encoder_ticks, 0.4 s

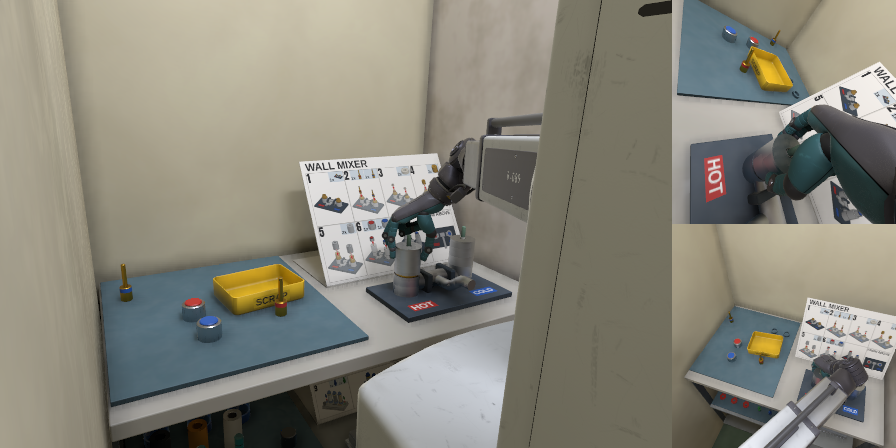R joints 26 85 106 36 -76 -81, 638 -164 103, 1 -1 -100, 67 75 0, 48, tips 14 15 122, 24 77 123, 6 79 123, -8 28 64, -17 31 56. Torso joints 699. Base. Camera -147 353 433, 88 -39 -28, -40 -92 2
2344,3011,106,2461,1186,1128,48,14,15,122,24,77,123,6,79,123,-8,28,64,-17,31,56,699,0,0,2048

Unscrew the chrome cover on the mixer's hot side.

2347,3014,139,2472,1065,981,49,14,15,122,24,78,123,6,80,123,-8,28,65,-17,31,57,699,0,0,2048
